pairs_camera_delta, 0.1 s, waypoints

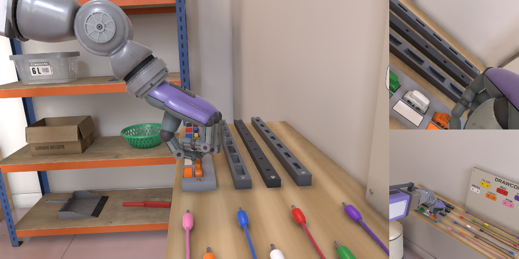R 3 51 472, 5 96 28, 100 -5 -1, 0, tips 17 42 105, 20 54 103, 7 36 87, -9 31 78, -18 32 70. Base. Camera 212, -5 -96 -28

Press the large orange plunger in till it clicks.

position x=+0 y=+12 z=+3 rotation rx=+0.3 ry=+0.0 rz=+0.1 grip=+1 thumb thumb_x=+0 thumb_y=+0 thumb_z=-2 index index_x=+1 index_y=-3 index_z=-2 middle middle_x=+0 middle_y=-2 middle_z=-4 ring ring_x=+0 ring_y=-1 ring_z=-4 little little_x=+1 little_y=+0 little_z=-4 | base forward=-1 left=+0 turn_left=+0.0
